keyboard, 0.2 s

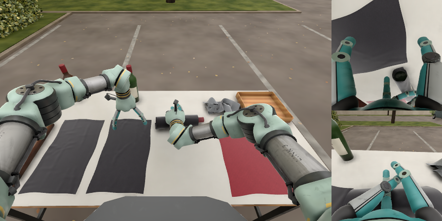R 37 555 586, -6 21 98, 87 49 -5, 31, tips 0 34 130, 13 13 155, -16 8 155. L -178 571 513, 0 100 0, -21 0 98, 142, tips 0 82 147, 71 -41 146, -71 -41 146. Base. Head 0 45. Camera 1472, 0 71 71, 100 0 0

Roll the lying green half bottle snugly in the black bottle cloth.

R> a1 r2 w12 z13 middle -2 2 -1
